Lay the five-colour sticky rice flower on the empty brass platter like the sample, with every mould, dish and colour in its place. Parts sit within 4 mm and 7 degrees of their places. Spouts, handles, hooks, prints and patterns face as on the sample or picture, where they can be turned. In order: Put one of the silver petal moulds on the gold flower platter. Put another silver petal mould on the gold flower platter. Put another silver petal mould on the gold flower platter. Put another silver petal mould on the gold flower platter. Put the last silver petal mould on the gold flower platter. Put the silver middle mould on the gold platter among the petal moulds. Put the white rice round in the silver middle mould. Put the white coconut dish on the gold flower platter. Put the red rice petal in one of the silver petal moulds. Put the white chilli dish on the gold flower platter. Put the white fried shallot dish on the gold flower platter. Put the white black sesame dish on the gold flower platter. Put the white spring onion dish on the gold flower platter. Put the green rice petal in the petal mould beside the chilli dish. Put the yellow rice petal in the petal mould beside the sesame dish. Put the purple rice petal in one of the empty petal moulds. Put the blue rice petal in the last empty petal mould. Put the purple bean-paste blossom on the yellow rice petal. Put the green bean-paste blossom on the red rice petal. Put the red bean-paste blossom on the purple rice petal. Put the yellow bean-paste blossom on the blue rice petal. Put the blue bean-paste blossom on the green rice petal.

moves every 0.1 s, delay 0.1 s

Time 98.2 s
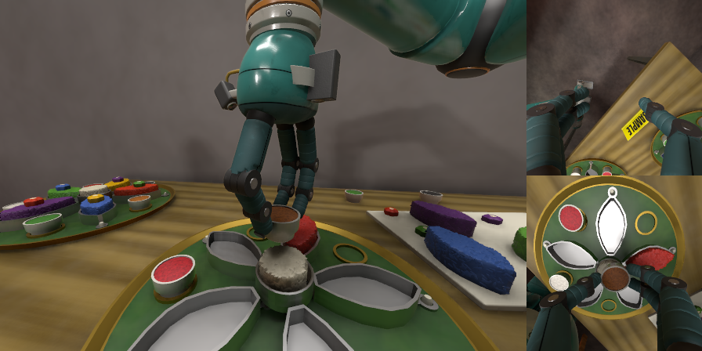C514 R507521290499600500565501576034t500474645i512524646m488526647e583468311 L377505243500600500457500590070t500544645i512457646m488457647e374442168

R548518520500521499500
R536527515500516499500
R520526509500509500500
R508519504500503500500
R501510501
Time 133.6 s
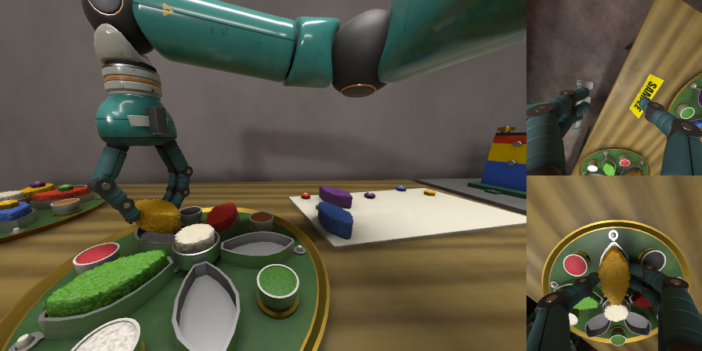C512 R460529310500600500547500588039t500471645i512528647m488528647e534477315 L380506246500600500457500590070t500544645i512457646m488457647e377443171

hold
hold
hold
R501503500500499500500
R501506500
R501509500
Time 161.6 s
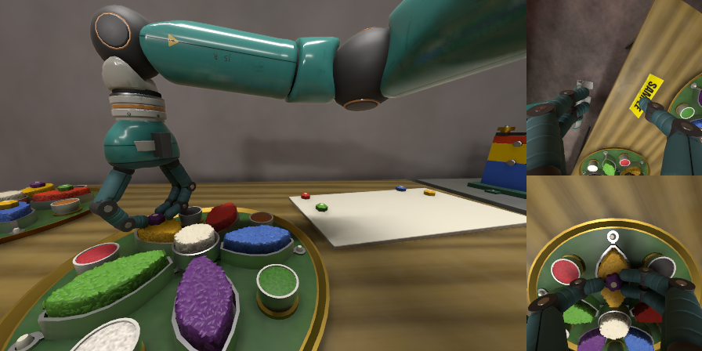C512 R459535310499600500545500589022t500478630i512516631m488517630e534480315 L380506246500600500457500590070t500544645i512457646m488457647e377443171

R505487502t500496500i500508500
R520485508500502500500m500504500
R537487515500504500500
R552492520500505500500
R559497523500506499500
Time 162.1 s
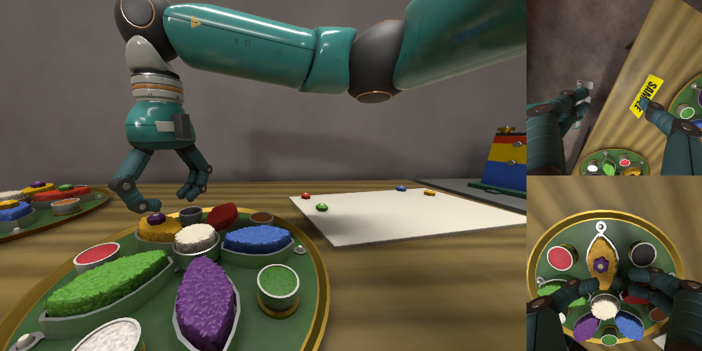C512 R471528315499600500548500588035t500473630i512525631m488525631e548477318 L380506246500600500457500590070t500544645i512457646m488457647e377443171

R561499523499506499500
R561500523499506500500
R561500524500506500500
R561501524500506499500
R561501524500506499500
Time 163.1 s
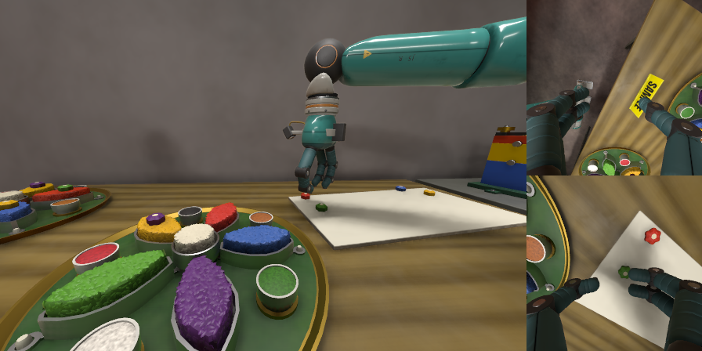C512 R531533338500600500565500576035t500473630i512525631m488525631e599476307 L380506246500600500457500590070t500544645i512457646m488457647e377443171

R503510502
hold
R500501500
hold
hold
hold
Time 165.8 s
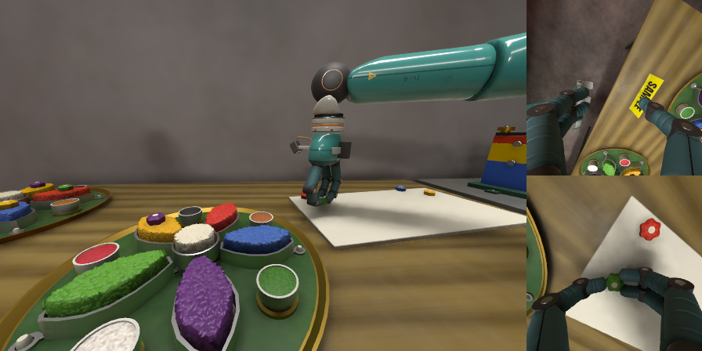C512 R529536337500600500567500574015t500482630i512514631m488514630e597477308 L380506246500600500457500590070t500544645i512457646m488457647e377443171

R453483484500511500500
R447490482500512500500
R445494481500512500500
R445498481499513500500
R446499481499513500500
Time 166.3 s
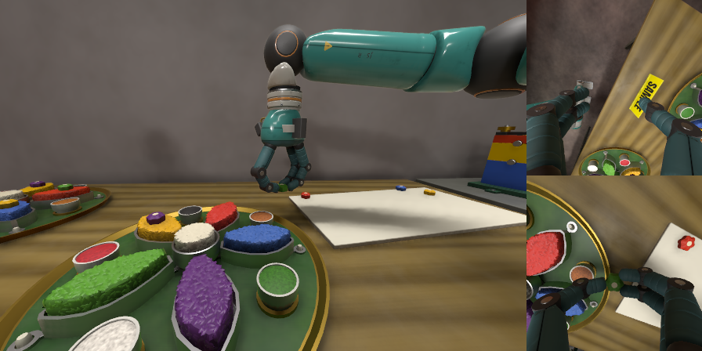C512 R503529328500600500581500559015t500482630i512514631m488514630e574478317 L380505246500600500457500590070t500544645i512457646m488457647e377442171

R453501483500511500500
R462504487500509500500
R475507492500506501500
R486507496500503501500
R495505498
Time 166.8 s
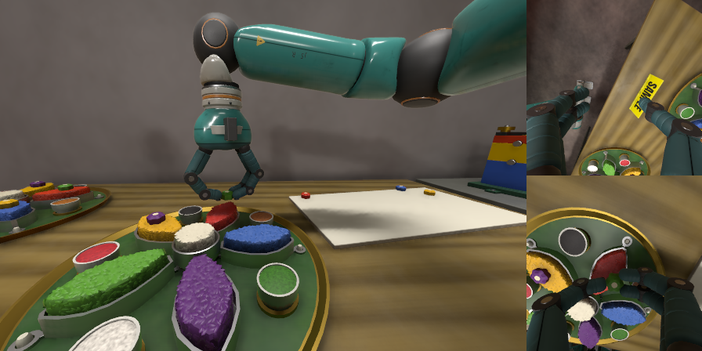C512 R483531321500600500590500545015t500482630i512514631m488514630e557480318 L380505246500600500457500590070t500544645i512457646m488457647e377442172

R499503499
hold
hold
hold
R500502500500499500500
R500504500
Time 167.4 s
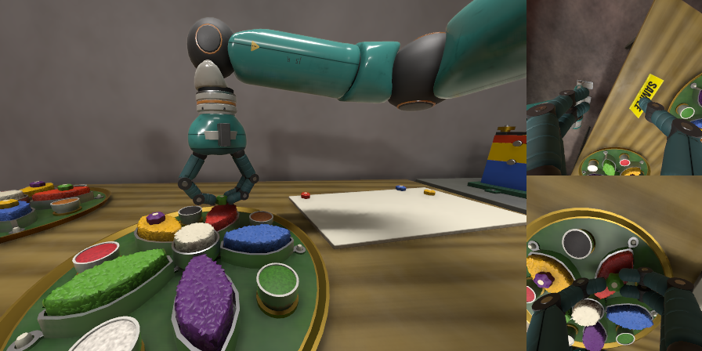C512 R482532321500600500590500544015t500482630i512514631m488514630e556480318 L380505246500600500457500590070t500544645i512457646m488457647e377442171

R500505500
R500505500
R500504500
R500503500
hold
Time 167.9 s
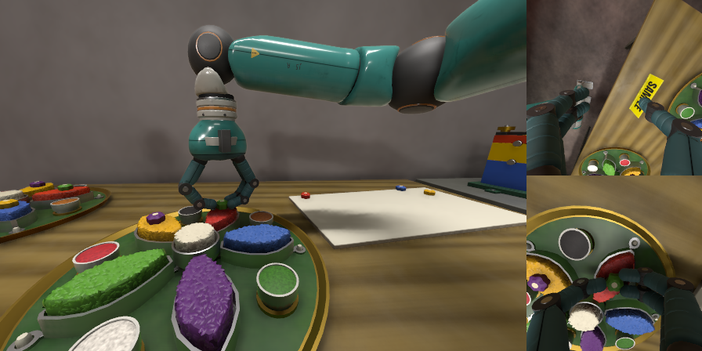C512 R482534321500600500589500545015t500482630i512514631m488514630e557482318 L380505246500600500457500590070t500544645i512457646m488457647e377442171

hold
hold
Rt500501500i500499499m500499500
R500501500t500501500i500499500m500499500
Rt500498500i500502500m500502500
Rt500497500i500503500m500503500
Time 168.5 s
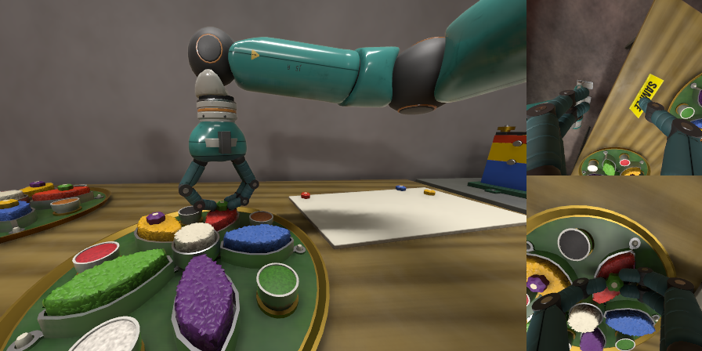C512 R482535321500600500589500545015t500482630i512514631m488514631e557482318 L380505246500600500457500590070t500544645i512457646m488457647e377442171

R500499500t500495500i500505500m500505500
R500496500t500492500i500510500m500509500
R501491501i500510500m500509500
R504488503t500496500
R514486511500501500500
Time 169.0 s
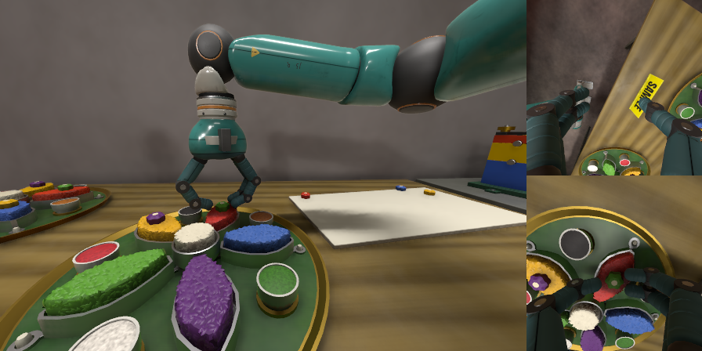C512 R483532321500600500589500545033t500474630i512524631m488523631e557480318 L380505246500600500457500590070t500544645i512457646m488457647e377442171

R527487521500502500500
R539491530500503500500
R546496535500504500500
R548498538500504500500
R548500539500504500500
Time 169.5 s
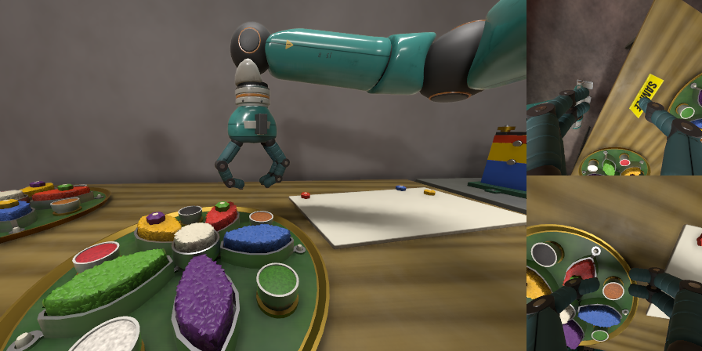C512 R501527335500600500591500540036t500473630i512526631m488526631e575477317 L380505246500600500457500590070t500544645i512457646m488457647e377442171

R548502539500504500500
R547505537500504500500
R540511531500504500500
R531517524501503499500
R519518515
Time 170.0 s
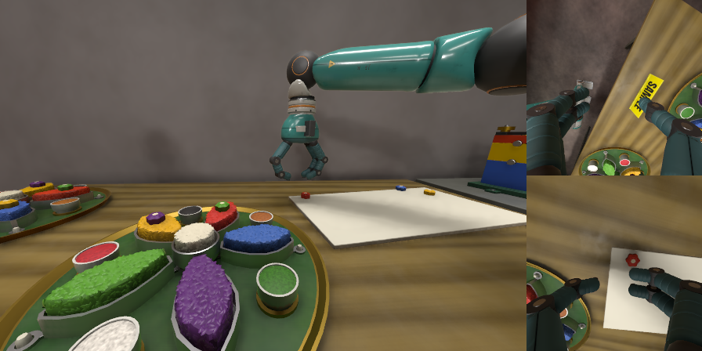C512 R524531354499600499594501534036t500473630i512526631m488526631e587477313 L380505246500600500457500590070t500544645i512457646m488457647e377443171

R508515507
R502509502500500500500
hold
hold
R499500500
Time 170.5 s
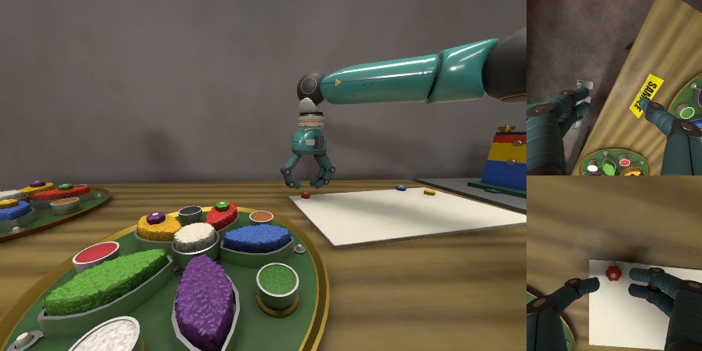C512 R528536357500600500594500533036t500473630i512526631m488526631e588478313 L380505246500600500457500590070t500544645i512457646m488457647e377442171

hold
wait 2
R500504499t500507500i500494500m500495500
R499508499
R500512499m500495500
R500512500i500494500m500495500
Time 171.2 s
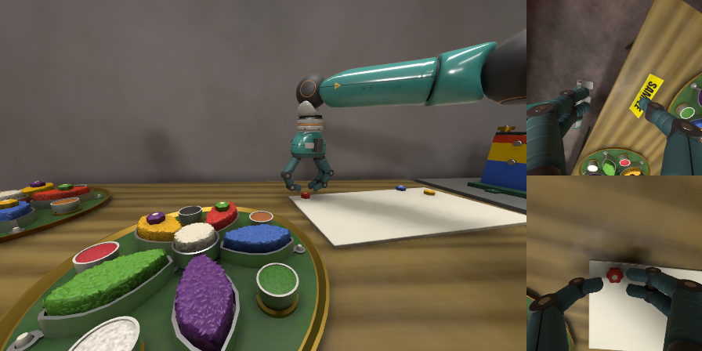C512 R528539357500600500594500533025t500479630i512521631m488521631e588480313 L380505246500600500457500590070t500544645i512457646m488457647e377442171

R500511500i500494500m500495500
R500508500t500501500m500495500
R500505500t500503500i500494500m500495500
Rt500504500i500494500m500495500
Ri500494500m500495500
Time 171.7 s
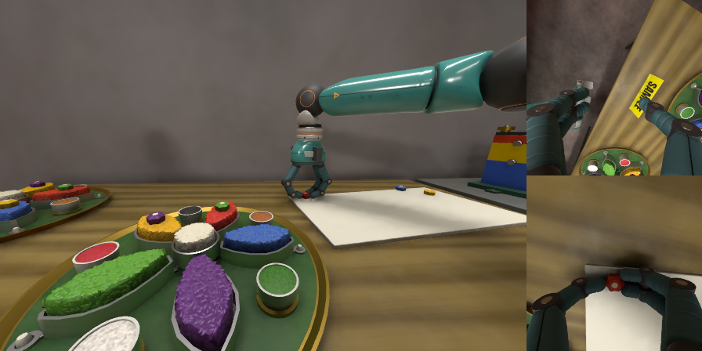C512 R528543357500600500594500533016t500481630i512514631m488515631e588481312 L380505246500600500457500590070t500544645i512457646m488457647e377442171

Rt500500499i500499499m500499499
hold
hold
Rt500501499
Rt500502499i500498500m500499500
R500499500
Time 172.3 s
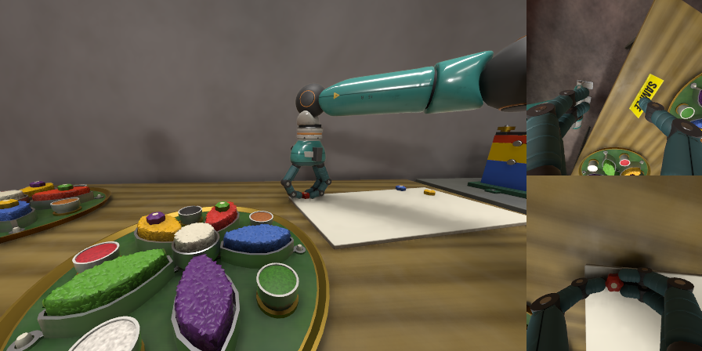C512 R528543357500600500594500533016t500481629i512514631m488514630e588481312 L380505246500600500457500590070t500544645i512457646m488457647e377442171

R500496500
R500491499
R498485497
R494478488
R488473476
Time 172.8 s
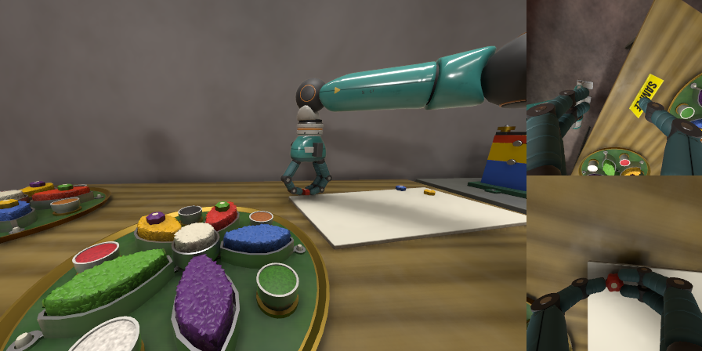C512 R527538355500600500594500533015t500481629i512513631m488514631e588479312 L380505246500600500457500590070t500544645i512457646m488457647e377442171

R480476462500499500500
R474485451
R472493445
R471497444499499500500e487500505
R471499444499498500500
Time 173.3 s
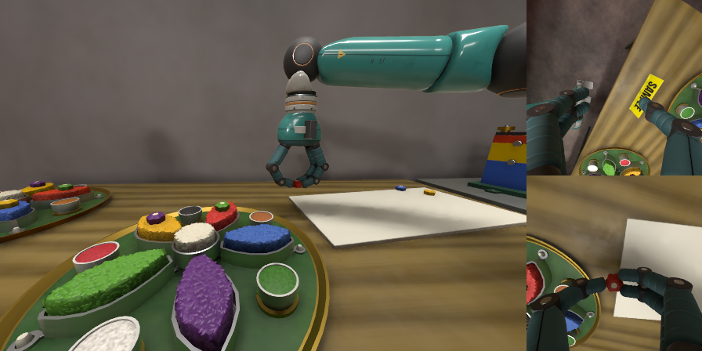C512 R515529332500600501594500534015t500481629i512513631m488514631e586477314 L380505246500600500457500590070t500544645i512457646m488457647e377443172

R471499445
R470499445500499500500
R470498445
R471499444499499500500
R471500446499499500500
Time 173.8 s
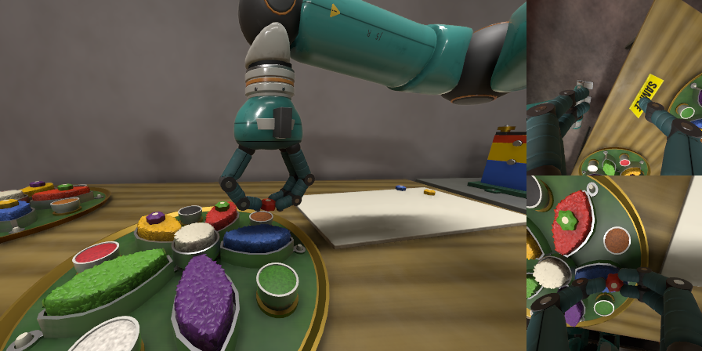C512 R499528302500600501593500537015t500481629i512513631m488514631e569479318 L380505246500600500457500590070t500544645i512457646m488457647e377442172

R474502451e455497503
R478504459500499500500e460490501
R486507472e474495500
R492508485
R497506494
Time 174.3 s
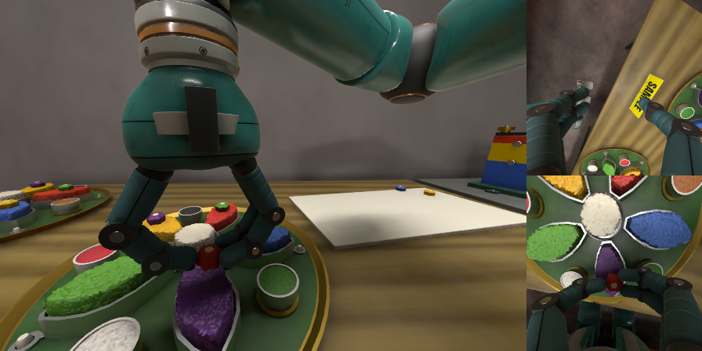C512 R488530280500600501592500538015t500481629i512513631m488514631e551479318 L380506246500600500457500590070t500544645i512457646m488457647e377443172

hold
R500501500
hold
hold
R500502501500501500500
R501504502
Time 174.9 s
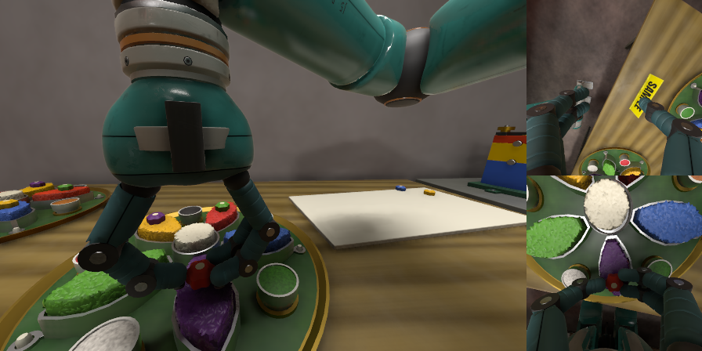C512 R487531280500600500593500538015t500481629i512513631m488514631e551479318 L380505246500600500457500590070t500544645i512457646m488457647e377443171

R501505501500501500500
R500505500
R500504500
R500503500
hold
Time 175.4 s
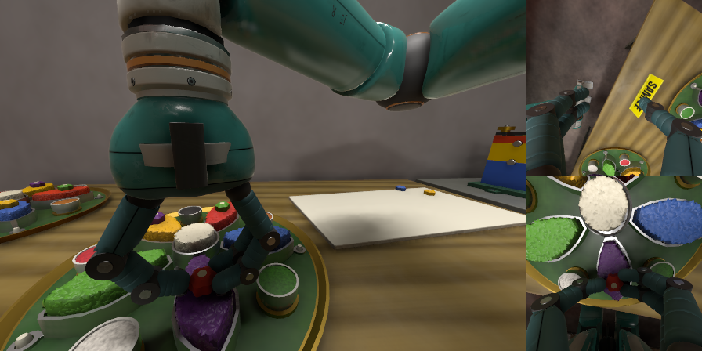C512 R487534280500600500593500537015t500481629i512513631m488514631e551481318 L380505246500600500457500590070t500544645i512457646m488457647e377442171

hold
hold
Rt500501500i500499499
R500501500t500500501i500499500m500499500
Rt500498500i500502500m500502500
R500500500t500497500i500503500m500503500
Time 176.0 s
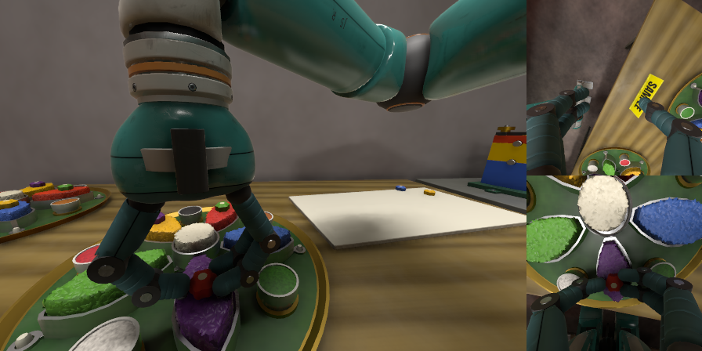C512 R487534280500600500593500537016t500481630i512513631m488514631e551481318 L380505246500600500457500590070t500544645i512457646m488457647e377443171

R500498500t500496500i500505500m500505500
R500496500t500492500i500511500m500509500
R501492501t500494500i500511500m500509500
R504488502
R515486509t500499500
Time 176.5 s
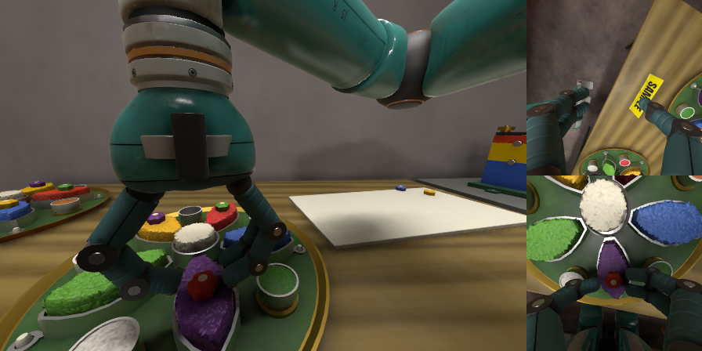C512 R488531280500600500593500537034t500473630i512525631m488524631e552479318 L380505246500600500457500590070t500544645i512457646m488457647e377442171

R529487519
R542492527
R549496532500501500500
R551499533
R552500533
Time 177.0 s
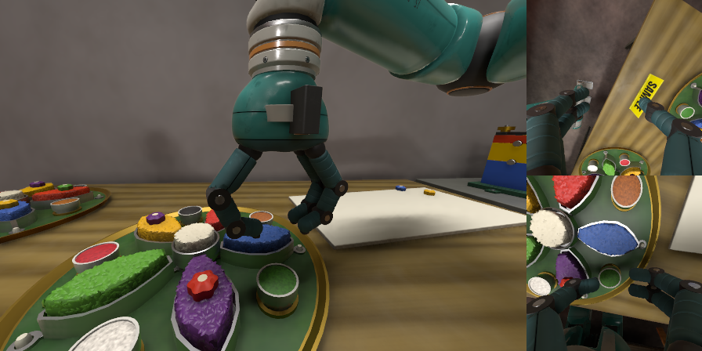C512 R509527294499600500593501536036t500473630i512526631m488525631e581475315 L380505246500600500457500590070t500544645i512457646m488457647e377442171

R552500533500500499500e563484474
R552500534
R552500534500501499500
R551500533
R551500533
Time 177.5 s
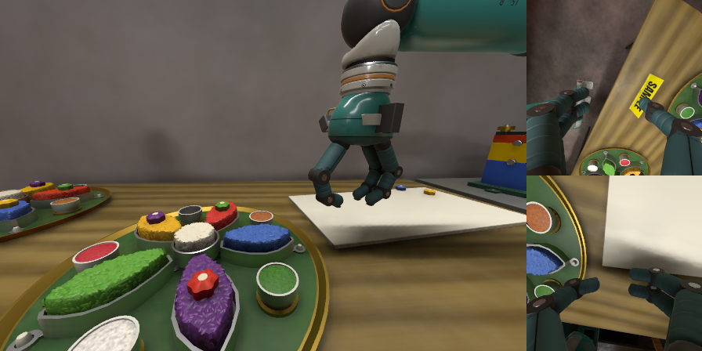C512 R538527313500600500594500535036t500473630i512526631m488525631e611466299 L380505246500600500457500590070t500544645i512457646m488457647e377442171

R551499534500500500500
R551499534
R551500534
R551500534
R551500534500501500500
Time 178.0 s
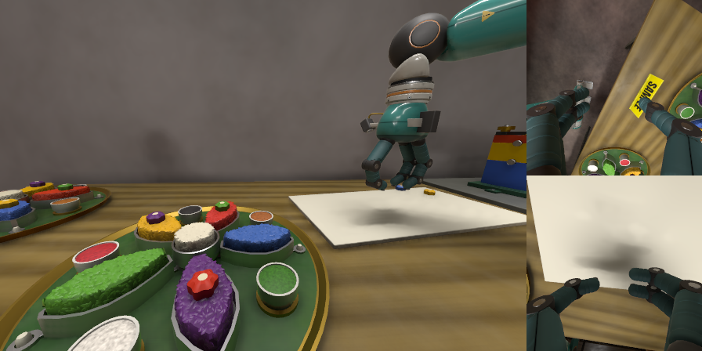C512 R566527331500600500594500535036t500473630i512526631m488525631e623458284 L380505246500600500457500590070t500544645i512457646m488457647e377443171

R551500533
R551500534e503495494
R551500534e501498498
R551500534501500500500e499502502
R551503533
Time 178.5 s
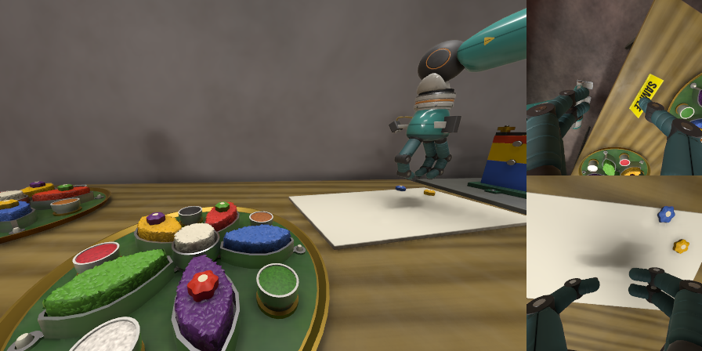C512 R594527349499600499594501534036t500473630i512526631m488525631e625457282 L380506246500600500457500590070t500544645i512457646m488457647e377443172

R550505533
R543512528
R533518522
R519519514
R508515506
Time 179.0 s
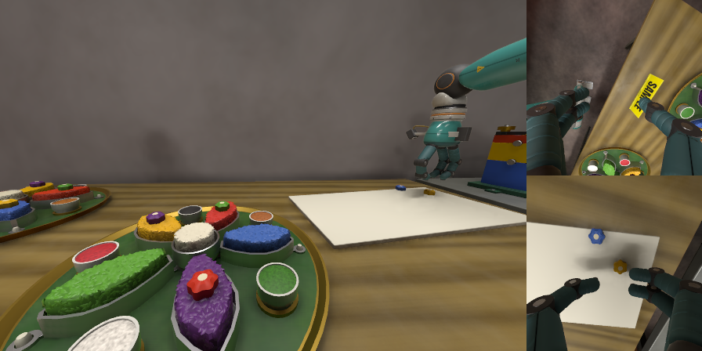C512 R614533362500600499594500534036t500473630i512526631m488526631e621465289 L380505246500600500457500590070t500544645i512457646m488457647e377442171

R502509501501501500500
R500503500
hold
hold
hold
R499504501t500507500i500494500m500495500
